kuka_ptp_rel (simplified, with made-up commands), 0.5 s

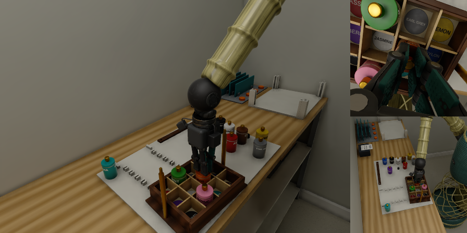R joints 139 0 44 118 -46 -39 72, 545 115 965, 1 1 -100, 4 -100 -1, 11. Torso joints 625. Base. Camera 186 482 1390, 71 -54 -44, -63 -78 -6

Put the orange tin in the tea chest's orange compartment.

PTP_REL {A1 0.04, A2 -0.01, A3 -0.04, A4 0.13, A5 0.02, A6 0.13, A7 0.05}
GRIP(28.3)
